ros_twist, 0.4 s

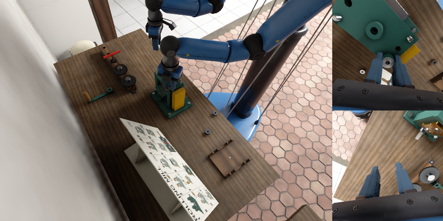R 511 -216 190, 0 1 -100, 61 79 1, 34. L 561 46 175, 0 0 -100, -66 75 0, 23. Base. Camera 806 559 880, -21 -49 -85, -91 42 -1

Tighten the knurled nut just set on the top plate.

right_twist: {linear: {x: 0.000, y: 0.000, z: 0.000}, angular: {x: 0.00, y: 0.00, z: 0.00}}
right_gripper: {position: 0.034}
left_twist: {linear: {x: -0.001, y: 0.001, z: 0.000}, angular: {x: 0.01, y: 0.02, z: -2.17}}
left_gripper: {position: 0.000}
cmd_vel: {linear: {x: 0.000, y: 0.000}, angular: {z: 0.000}}
